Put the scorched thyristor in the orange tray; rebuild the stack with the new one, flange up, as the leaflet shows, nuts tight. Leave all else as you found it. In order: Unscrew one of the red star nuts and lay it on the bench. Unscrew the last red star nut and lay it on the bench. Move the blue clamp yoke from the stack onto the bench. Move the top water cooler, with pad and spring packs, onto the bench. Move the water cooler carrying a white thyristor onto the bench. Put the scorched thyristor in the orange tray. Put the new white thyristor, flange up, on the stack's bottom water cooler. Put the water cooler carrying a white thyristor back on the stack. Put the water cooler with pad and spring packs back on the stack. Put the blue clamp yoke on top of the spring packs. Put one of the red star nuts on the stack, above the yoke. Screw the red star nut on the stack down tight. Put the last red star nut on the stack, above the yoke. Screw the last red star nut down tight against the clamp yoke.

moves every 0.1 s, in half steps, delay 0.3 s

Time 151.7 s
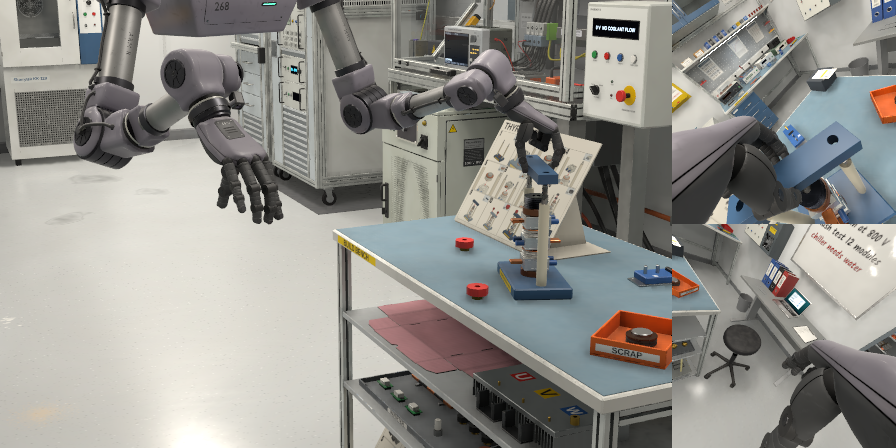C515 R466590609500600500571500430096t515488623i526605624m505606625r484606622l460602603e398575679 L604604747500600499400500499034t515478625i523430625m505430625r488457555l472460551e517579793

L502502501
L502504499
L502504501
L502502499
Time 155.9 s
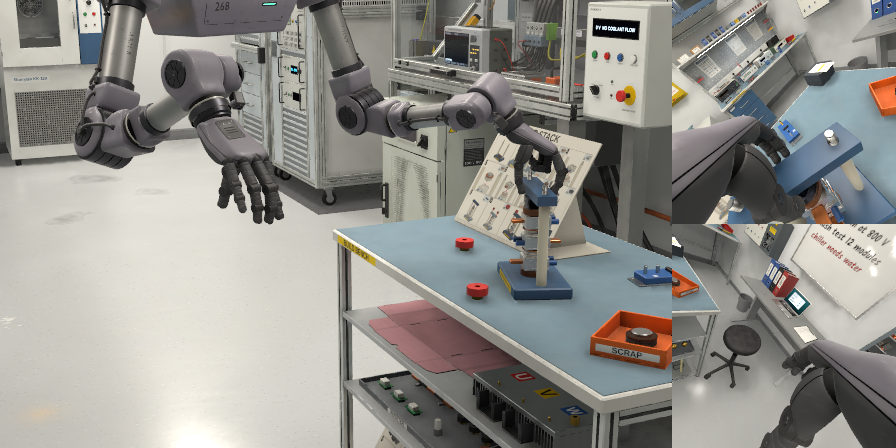C515 R467590609500600500571500430096t515488623i526605624m505606625r484606622l460602603e398575679 L605614747500600498400500499054t515488624i524419625m505418626r489460566l473462559e514580794

L442474522
L421498533500502500500
L413518547502504501500
L423534563
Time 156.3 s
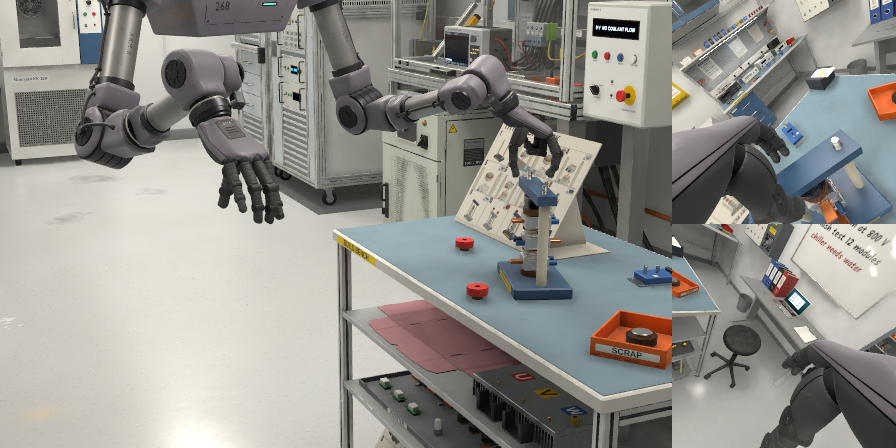C515 R467590609500600500571500430096t515488623i526605624m505606625r484606622l460602603e398575679 L598605750500600498400500499054t515488624i524419625m505418626r489460566l473462559e511581798

L439548573500504500500
L456558581500504500500
L474562584499504502500
L486564585
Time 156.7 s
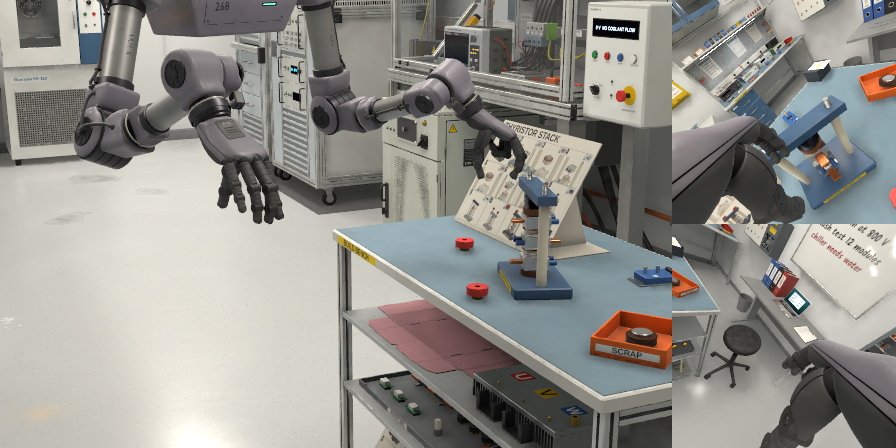C515 R467590608500600500571500430096t515488623i526605624m505606625r484606622l460602603e398575679 L582612762501600498400501502054t515487624i524419625m505419626r489460566l473462559e496581816

L491570589502504501500
L493572589
L496570586500502500500
L496568586500502500500
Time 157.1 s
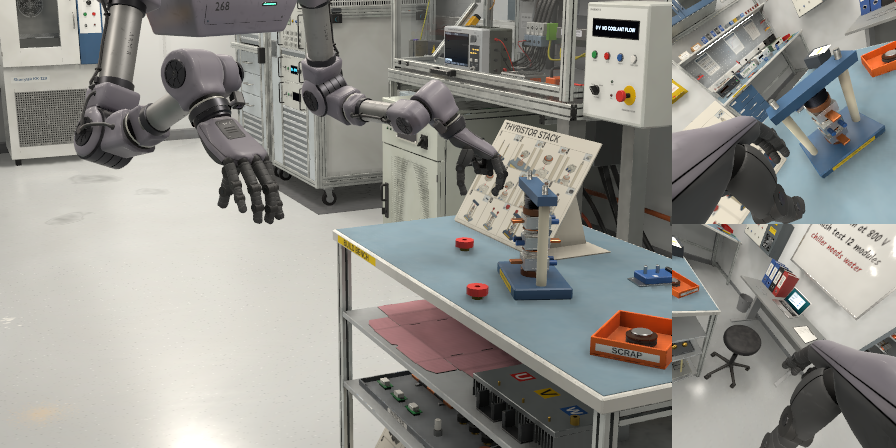C515 R467590609500600500571500430096t515488623i526605624m505606625r484606622l460602603e398575679 L578624778500600499400500504053t515487624i524419625m505419626r489460566l473462559e493574834

L495568588500504500500
L496568586
L496562580501502498500
L495554567501502498500
